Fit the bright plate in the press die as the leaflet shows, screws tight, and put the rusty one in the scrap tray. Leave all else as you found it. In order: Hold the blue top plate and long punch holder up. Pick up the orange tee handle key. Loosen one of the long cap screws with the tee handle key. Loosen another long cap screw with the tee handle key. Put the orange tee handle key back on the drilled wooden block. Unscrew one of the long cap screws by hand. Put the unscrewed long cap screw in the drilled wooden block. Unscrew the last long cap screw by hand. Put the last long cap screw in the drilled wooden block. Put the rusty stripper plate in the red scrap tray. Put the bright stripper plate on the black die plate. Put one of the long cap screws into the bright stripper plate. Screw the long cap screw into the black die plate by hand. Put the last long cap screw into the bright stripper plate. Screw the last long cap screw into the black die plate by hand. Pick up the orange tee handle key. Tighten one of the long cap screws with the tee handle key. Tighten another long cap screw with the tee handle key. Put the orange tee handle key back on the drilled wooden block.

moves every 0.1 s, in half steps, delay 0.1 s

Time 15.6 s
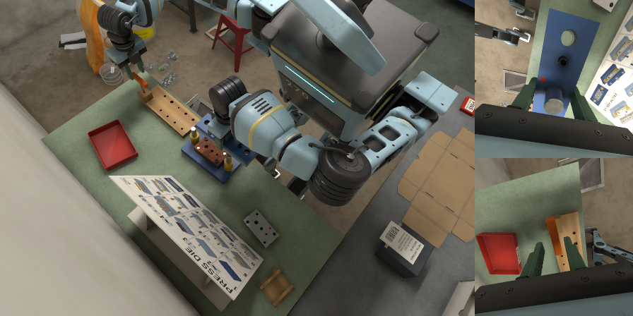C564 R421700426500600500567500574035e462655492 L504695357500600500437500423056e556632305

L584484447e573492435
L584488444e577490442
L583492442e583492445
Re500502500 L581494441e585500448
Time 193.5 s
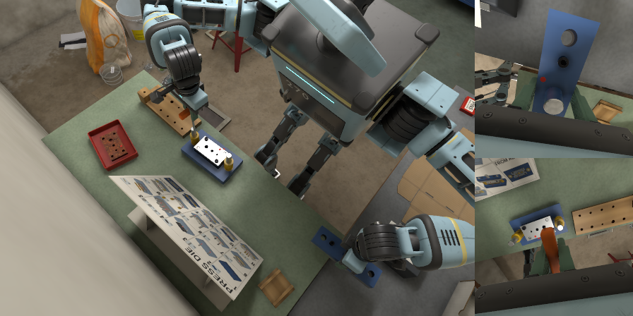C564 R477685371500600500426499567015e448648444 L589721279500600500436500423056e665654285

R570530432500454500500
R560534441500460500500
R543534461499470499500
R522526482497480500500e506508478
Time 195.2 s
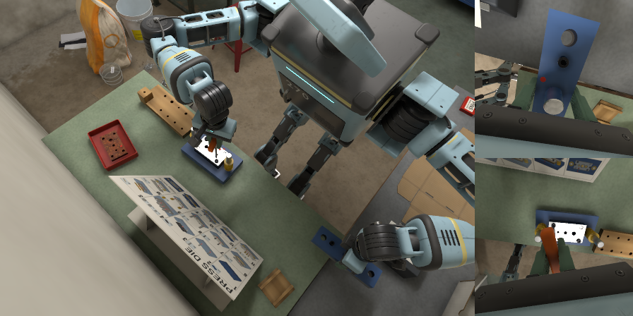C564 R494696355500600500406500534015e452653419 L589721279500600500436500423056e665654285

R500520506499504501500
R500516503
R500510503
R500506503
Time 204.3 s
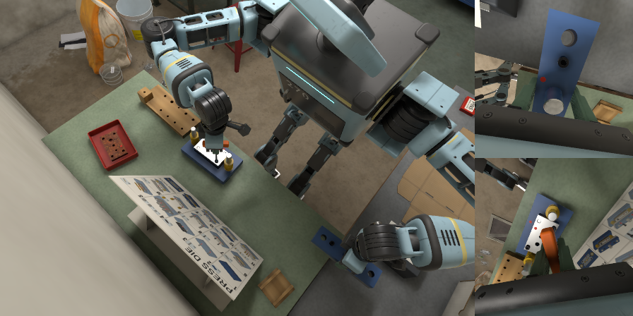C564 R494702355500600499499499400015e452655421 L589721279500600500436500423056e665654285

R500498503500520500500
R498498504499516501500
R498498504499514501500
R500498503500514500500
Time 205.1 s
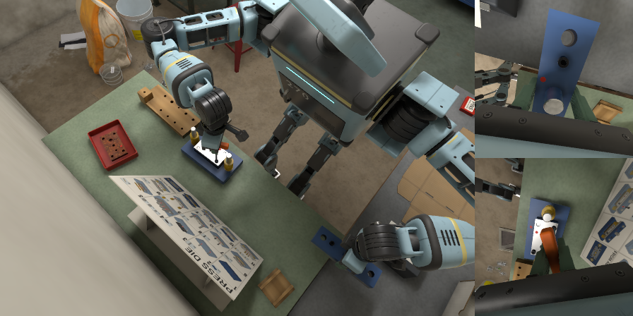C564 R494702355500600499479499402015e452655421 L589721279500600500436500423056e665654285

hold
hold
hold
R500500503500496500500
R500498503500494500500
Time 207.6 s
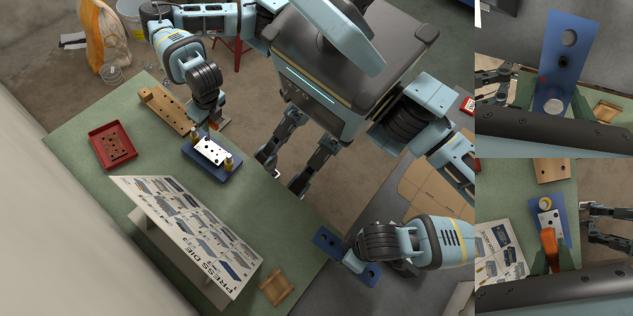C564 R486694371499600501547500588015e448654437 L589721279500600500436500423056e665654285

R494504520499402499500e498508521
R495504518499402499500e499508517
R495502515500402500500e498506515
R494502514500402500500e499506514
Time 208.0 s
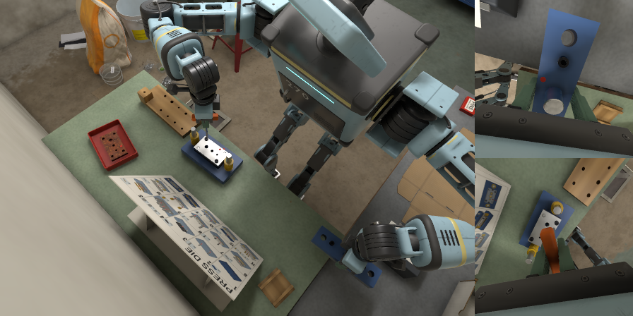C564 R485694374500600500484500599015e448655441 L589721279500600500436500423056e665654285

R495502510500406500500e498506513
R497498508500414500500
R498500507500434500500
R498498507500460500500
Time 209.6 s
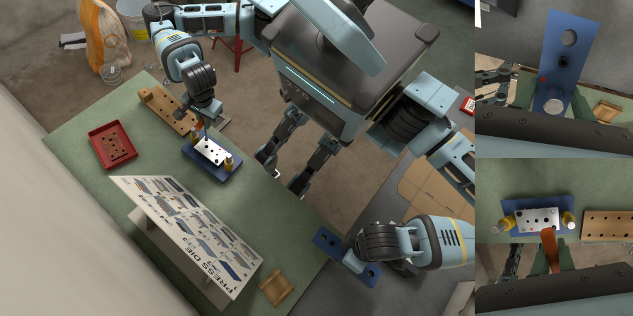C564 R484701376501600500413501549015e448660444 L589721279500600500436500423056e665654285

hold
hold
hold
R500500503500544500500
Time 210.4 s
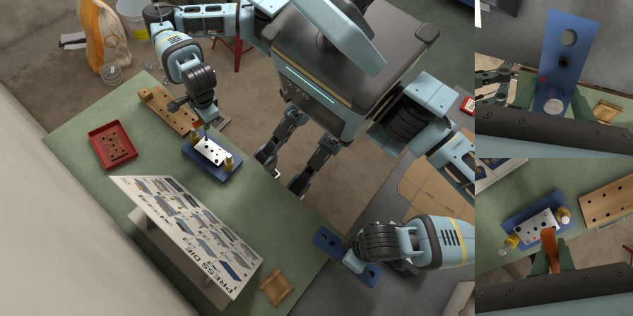C564 R484702376501600500449500586015e448660444 L589721279500600500436500423056e665654285

R501500501501604501500
R501500501501604501500e500494497
R500500503499602501500
R500498503499604501500
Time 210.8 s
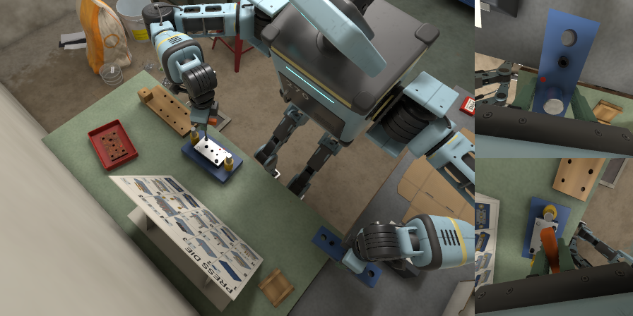C564 R484702376500600501535499594015e448659444 L589721279500600500436500423056e665654285

R500498503500604500500
R500498503500604500500e500494500
R500498503499604501500
R500498503499604501500
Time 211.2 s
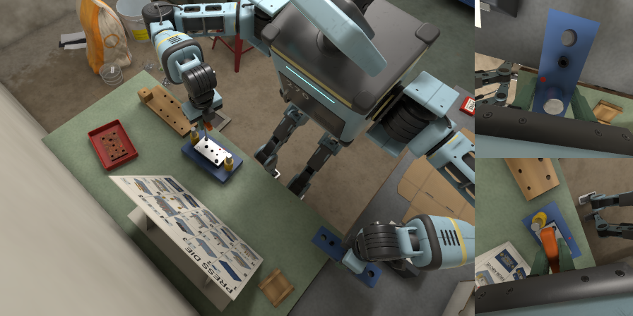C564 R484702376500600501591499541015e448659444 L589721279500600500436500423056e665654285

R500498503500604500500
R500498503500604500500
R500498503501604501500e500492497
R500498503501602501500
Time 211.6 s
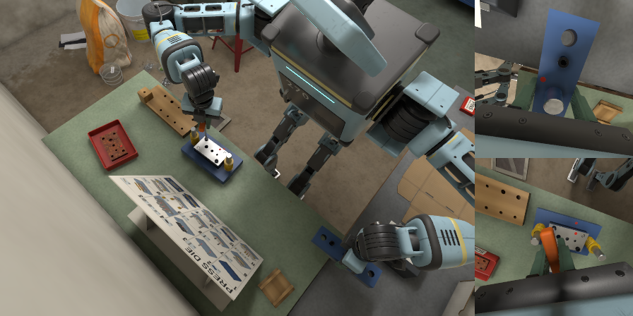C564 R484702376501600500596499473015e448660444 L589721279500600500436500423056e665654285

R500498503501598501500
R500498503500576500500
R501498504500550500500
R501498504500538500500
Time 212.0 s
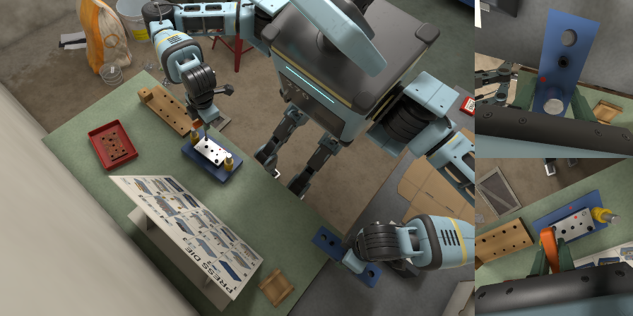C564 R484702376501600501553500416015e448659444 L589721279500600500436500423056e665654285

R500498503500536500500
R500498503500538500500e500492500
R500498503500536500500
R500498503500528500500
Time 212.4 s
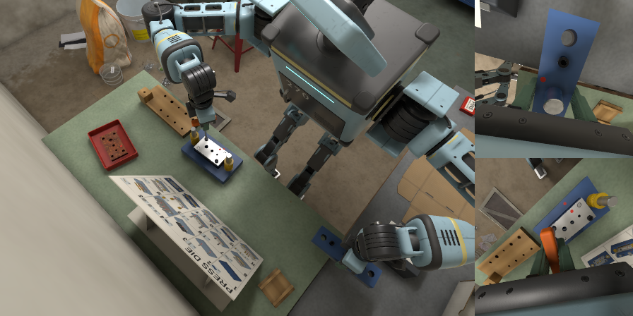C564 R484702376501600500532500405015e448658444 L589721279500600500436500423056e665654285

R500498503500518500500
R500498503500514500500
R500498503500514500500
R500498503500516500500
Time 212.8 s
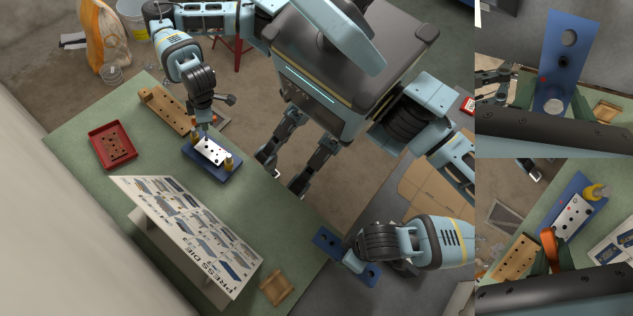C564 R484702376501600500518500402015e448658444 L589721279500600500436500423056e665654285

R500498503500516500500
R500498503500514500500
R500498503500514500500
R500498503500516500500
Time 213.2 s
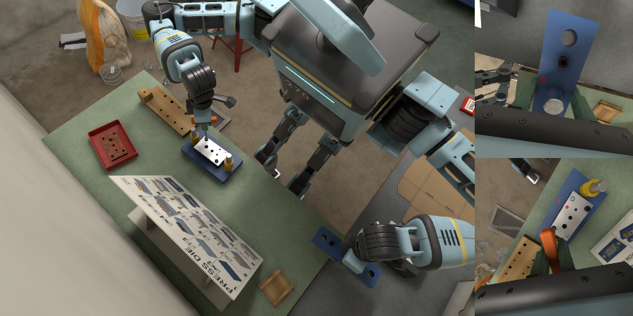C564 R484702376501600500509500400015e448658444 L589721279500600500436500423056e665654285

R500500503500496500500 L500482503
hold
hold
hold
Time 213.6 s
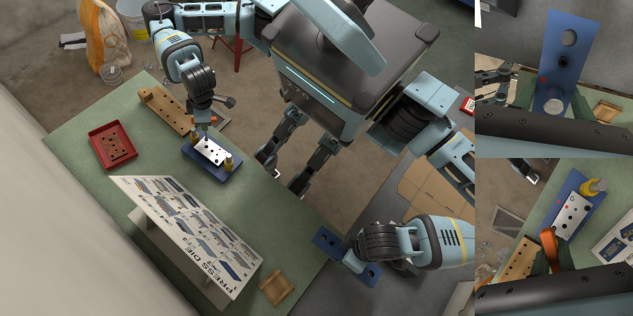C564 R484702376501600500509500400015e448658444 L589721279500600500436500423056e665654285

hold
R500498503500498500500
R500496503500496500500
R500484503
R498468504499496501500
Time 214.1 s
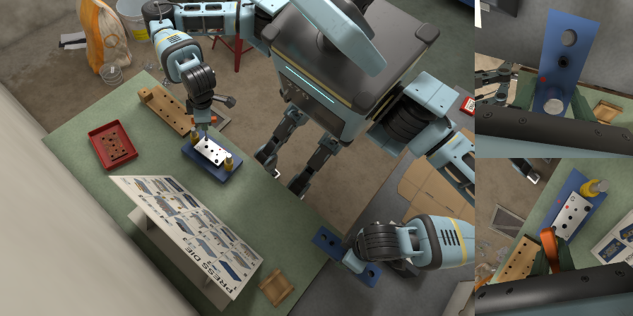C564 R484702376501600501511501401015e448658444 L589721279500600500436500423056e665654285

R495442507500484500500
R487422515500470500500
R466424531500450500500e501454537
R447436549500434500500e505456564
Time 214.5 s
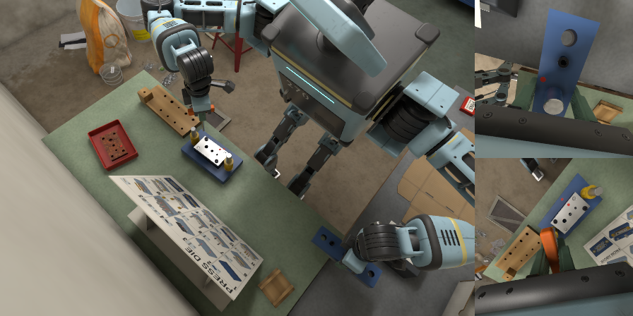C564 R480686379500600501534500406015e448650448 L589721279500600500436500423056e665654285

R434460558499428499500e507486575
R427484565499424499500e511506580
R424502568500424500500
R424510565499424501500
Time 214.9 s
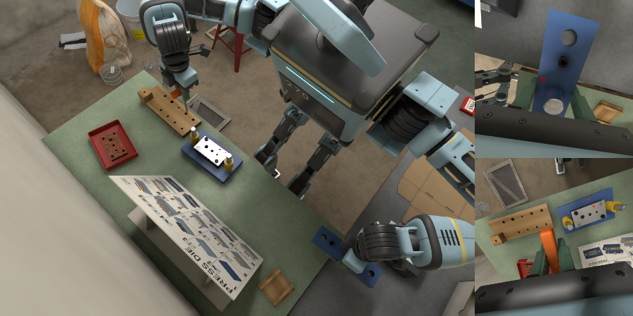C564 R464681392501600500579500439015e450650465 L589721279500600500436500423056e665654285

R424518565500422500500
R427522565500424500500
R427526565499424501500
R425530564499422501500
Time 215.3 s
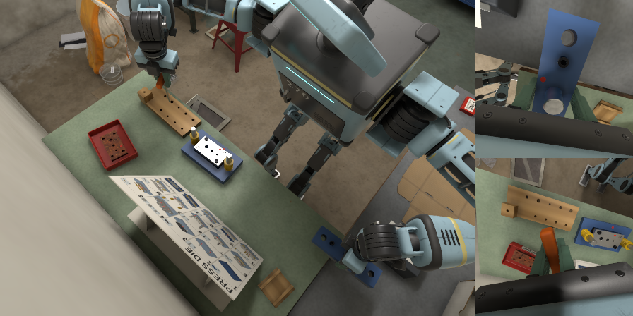C564 R449685404501600500599499485015e454653477 L589721279500600500436500423056e665654285

R425532564500422500500
R430532562500424500500
R431532561499426501500
R431532561499426501500
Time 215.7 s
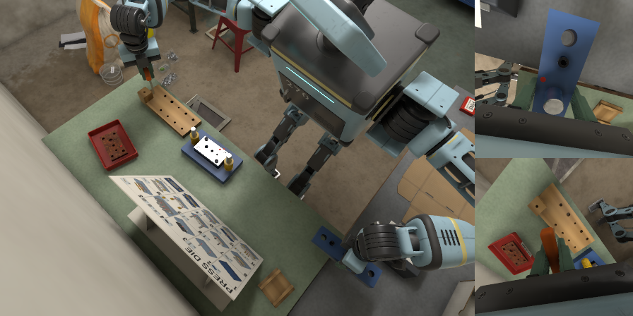C564 R433692417500600500591500541015e459655487 L589721279500600500436500423056e665654285

R443526550500438500500
R462516535500456500500
R479506519500476500500
R493502510500490500500
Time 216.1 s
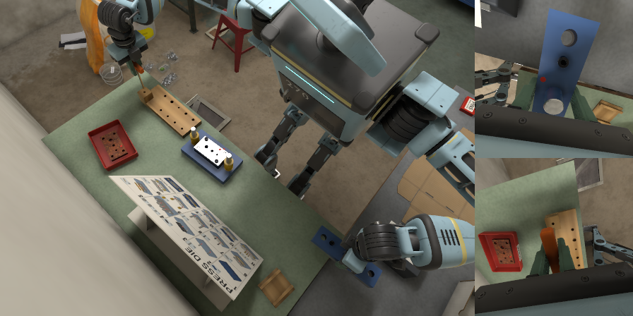C564 R422697426500600500567500574015e462655492 L589721279500600500436500423056e665654285

R498500504
hold
hold
R501510501499502501500
R501520501
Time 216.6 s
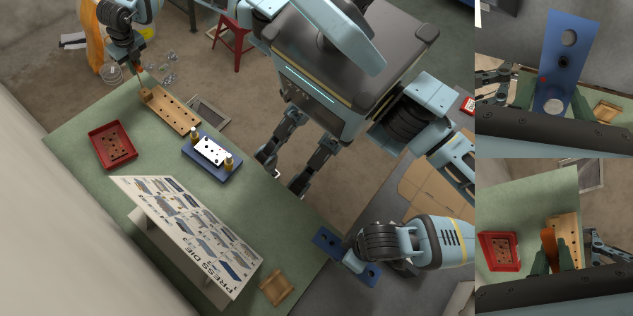C564 R422698426500600500566500575015e462655492 L589721279500600500436500423056e665654285

R501526501
R500526500500502500500
R500520503
R500512503499502501500
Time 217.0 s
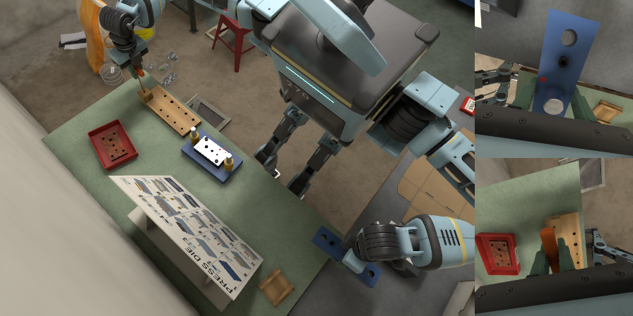C564 R422703426500600500567500574015e462656492 L589721279500600500436500423056e665654285

hold
hold
hold
R500510503
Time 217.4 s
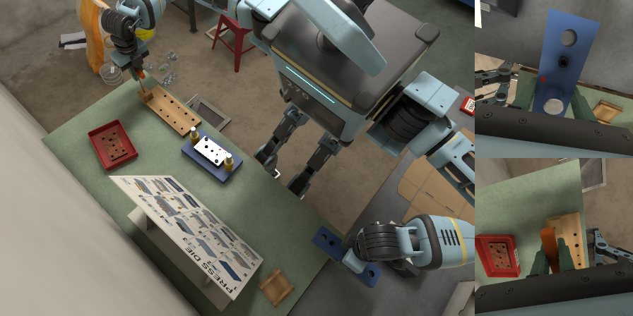C564 R422704426499600499568501574015e463656493 L589721279500600500436500423056e665654285

R500522503
R500538503
R500548503
R500542503
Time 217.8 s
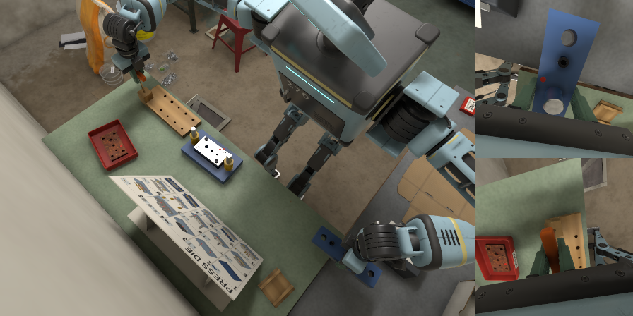C564 R422710426499600499568501574015e463657493 L589721279500600500436500423056e665654285

R500528503
R500514503
hold
hold
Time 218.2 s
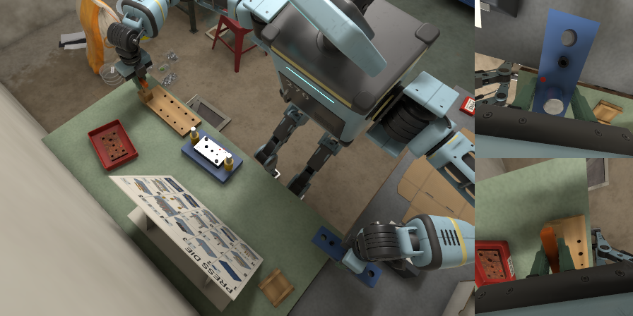C564 R422716426499600499568501574015e463658493 L589721279500600500436500423056e665654285

hold
R500500503500500500519
hold
hold
hold
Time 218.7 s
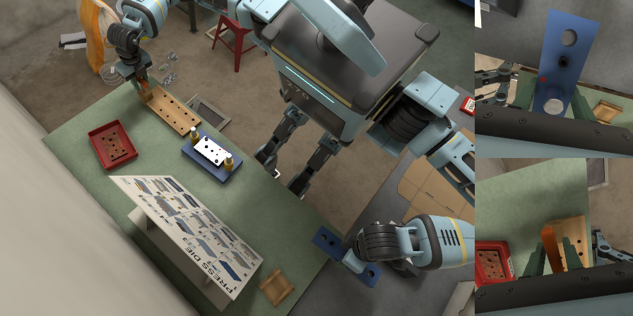C564 R422716426499600499568501574034e463658493 L589721279500600500436500423056e665654285

hold
hold
R500488503 L493480510
R500476503 L485476519
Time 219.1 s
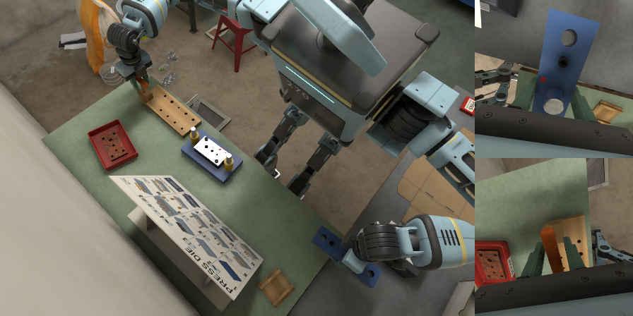C564 R422715426499600499568501574034e463658493 L589721279500600500437500423056e665654285

R500460503 L472472534
R500448503 L460466548
R500440503 L447460563
R499432501e493484495 L441456574
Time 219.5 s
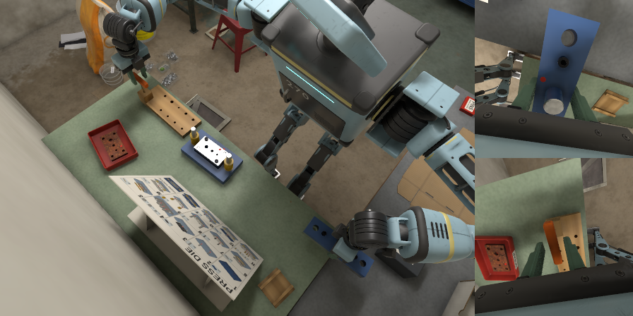C564 R422706426499600499568501574034e463657493 L582719287500600500437500422056e660652282

R500428503 L436456578e418466467
R500428503 L433456578e406460470
R500448503 L432454577e399462476
R501468501 L432454577501502501500e396462485
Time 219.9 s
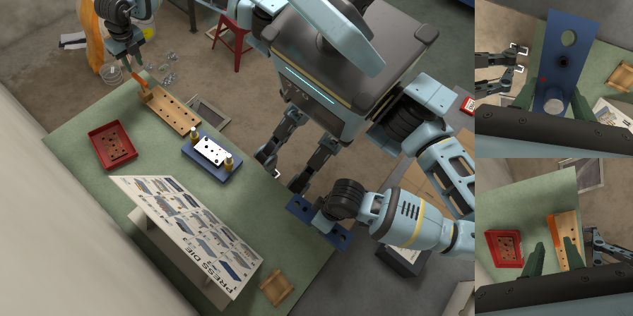C564 R422689426499600499568501574034e462654491 L566712306500600500437500422056e635645273

R501484501 L429456574e390462493
R500498503501500499500 L431458572e385470500
L429456571e386472510
L424454571e387466520
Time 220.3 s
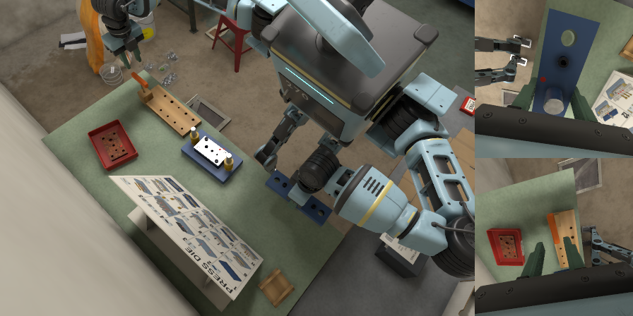C564 R422688426500600500568500574034e461654490 L551706321501600500437500423056e610639273

L424458568e393470529
L425460567e400474536
L423460566e402476542
R501498501 L421460565e409478546
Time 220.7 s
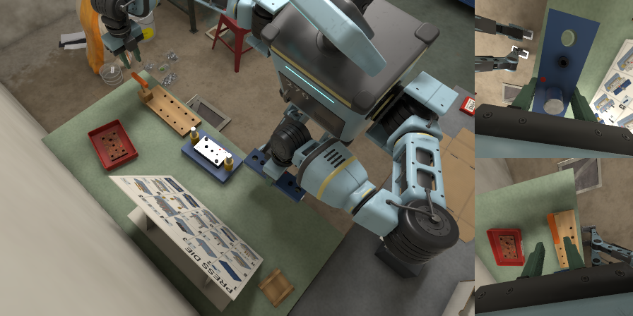C564 R422688426500600500568500574034e461653490 L536702334501600500436500423056e591636278

L420462564e416478553
L420462561e420482558
L417464558e428484558
L414466558503500503500e431486564
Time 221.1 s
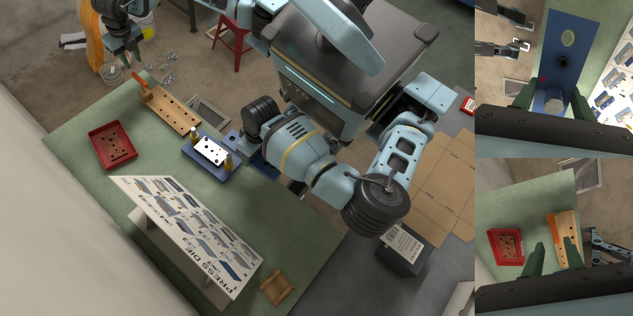C564 R422688426500600500568500574034e461653490 L519698348501600499436500423056e571633290

L414472558e432494568
L413476553e435504568
L416486548e442508570
L423498541e452512563
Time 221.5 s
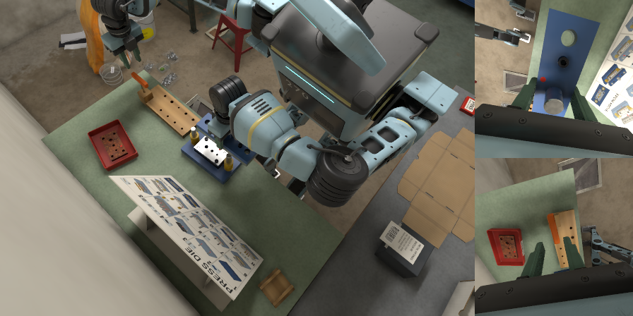C564 R422688426500600500568500574034e461653490 L497696362501600500436501423056e553634308

L444512528e464520547
L467522512e479516528
L487518501e491510511
L497504497e497504503
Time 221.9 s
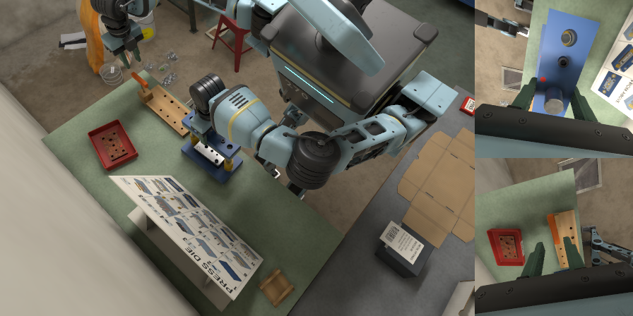C564 R421687426500600500568500574034e461653490 L489704366500600500436500423056e547639316

L503494497e500502497
Le501492499
L501482499
hold
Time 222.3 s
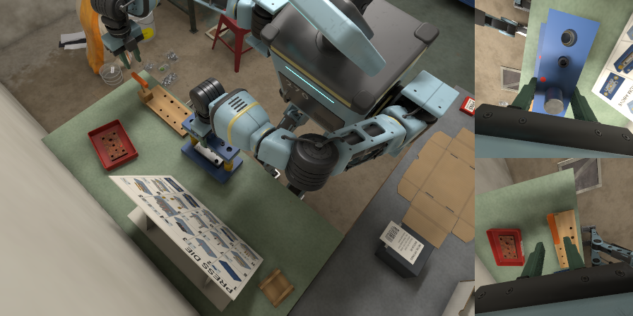C564 R421688426500600500568500574034e461653490 L489705366500600500436500423056e547640316

hold
hold
R503498500 L503480500500498500500
R504498499 L504480499
hold
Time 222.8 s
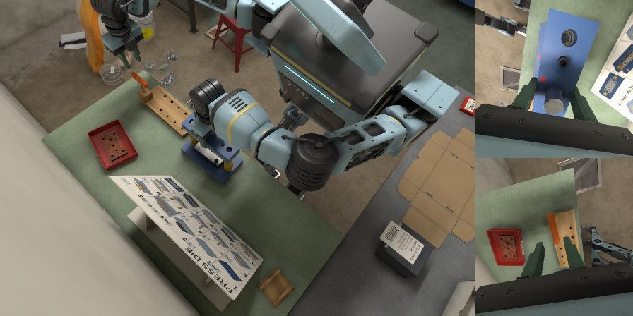C564 R422688426500600500568500574034e461653490 L489706366500600500437500422056e547640315

hold
hold
L501482501
L500486500
L499490501
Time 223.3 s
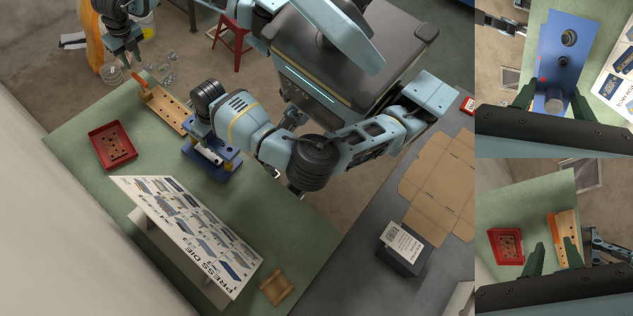C564 R422688426500600500568500574034e461653490 L489706365500600500437500422056e547641315

L499492501
L501492501
L504492502
L503492503
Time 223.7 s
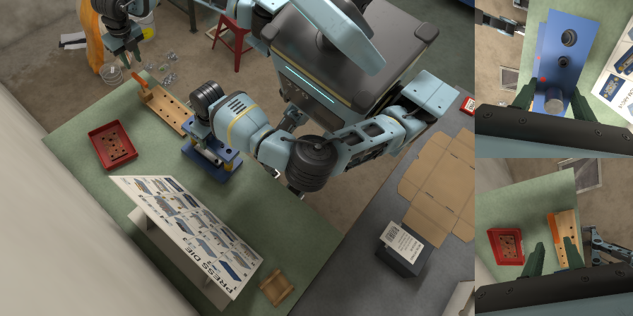C564 R422688426500600500568500574034e461653490 L489708365500600500437500422056e547642315

L501492501
L501492501
L501492501
L501494501
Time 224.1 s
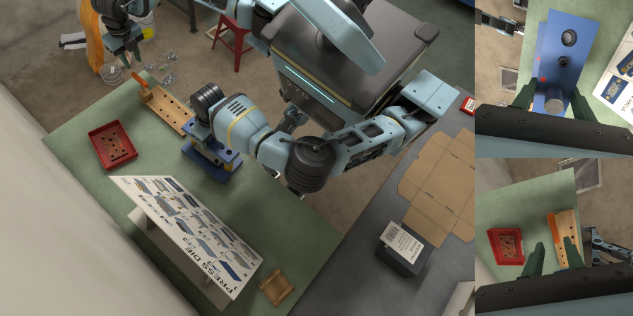C564 R422688426500600500568500574034e461653490 L489710365500600500437500422056e546643315

L501492501
L501492501e499498501
L501492501e499498501
L503494500e499498501
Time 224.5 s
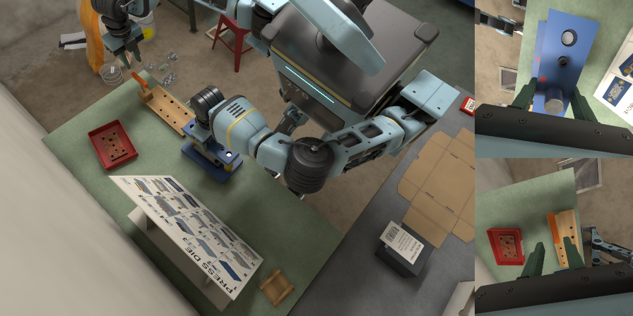C564 R422688426500600500568500574034e461653490 L489713365500600500437500422056e546645315

L501492501e499498501
L501490501e499498501
Le500494500
L503482500e500492500
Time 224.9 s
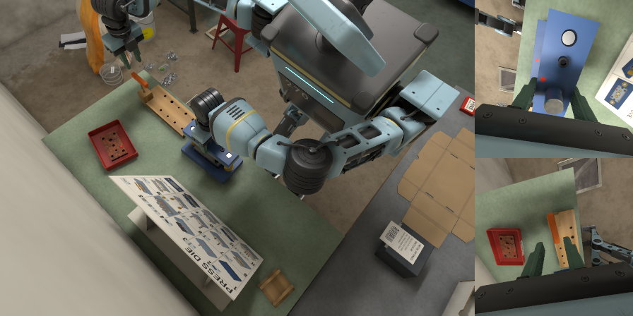C564 R422688426500600500568500574034e461653490 L488715365500600500437500422056e546646316

L503482500e500492500
Le500490503
Le500490503
Le500490503
L501482501e498488504
L503486503e498490504
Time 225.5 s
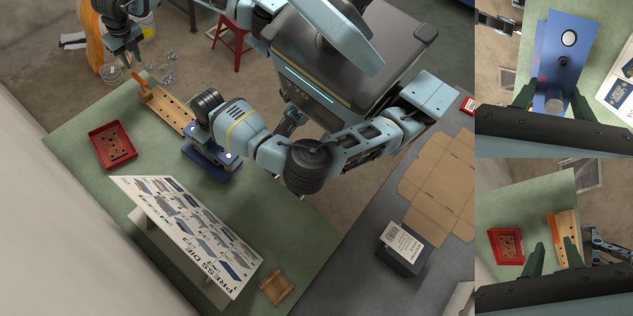C564 R422688426500600500568500574034e461653490 L489715365500600500437500422056e546646315

L503488503e499498501
L503492503e497498503
L501490501e499496501
L501490501e499496501
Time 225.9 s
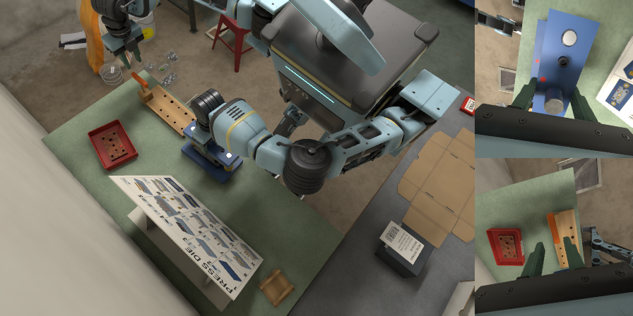C564 R422688426500600500568500574034e461653490 L489716366500600500437500422056e546646316

L501490501e499496501
L503492500e499496501
L503490500e499496501
L503494500e499498501
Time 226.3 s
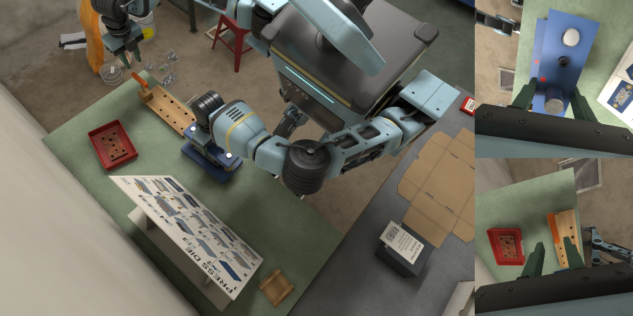C564 R422687426500600500568500574034e461653490 L489718366500600500437500422056e546647316

R503500500 L503498500e497498503
L501482501
hold
hold
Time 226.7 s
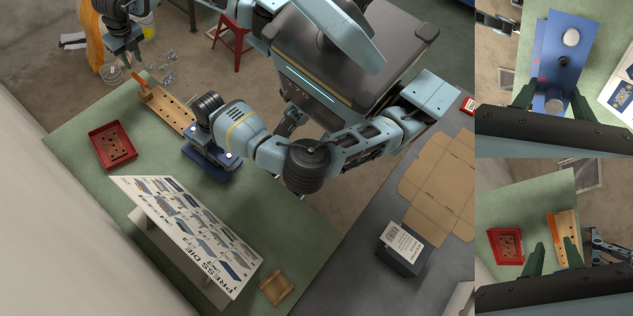C564 R422688426500600500568500574034e461653490 L489718366500600500437500422056e546647316

hold
hold
R501498501
L501500501500500500522
hold
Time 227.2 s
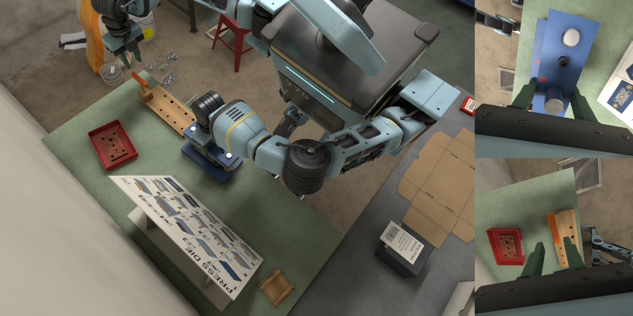C564 R422687426500600500568500574034e461653490 L489718366500600500437500422061e546647316

L504500499
hold
hold
L500502500
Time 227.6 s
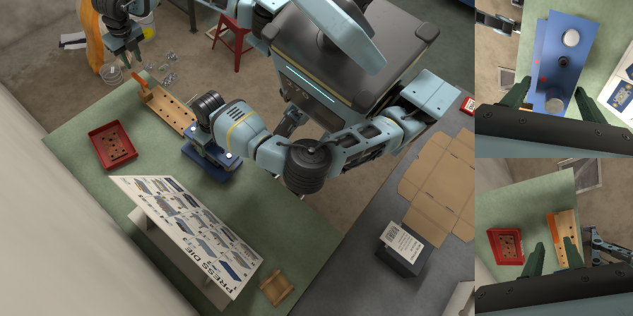C564 R422688426500600500568500574034e461653490 L489718366500600500437500422078e546647316

hold
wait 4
L500500500
L500502500
hold
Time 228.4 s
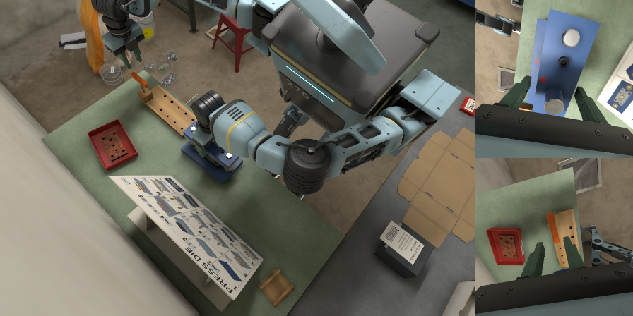C564 R422688426500600500568500574034e461653490 L489718366500600500437500422078e546647316

hold
L500496500
L500486500
L500474500
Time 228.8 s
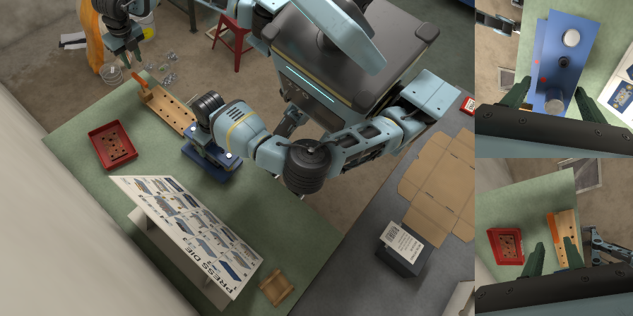C564 R422688426500600500568500574034e461653490 L489717366500600500437500422078e546647316

L500458500
L500446500
L500440500
L503436503
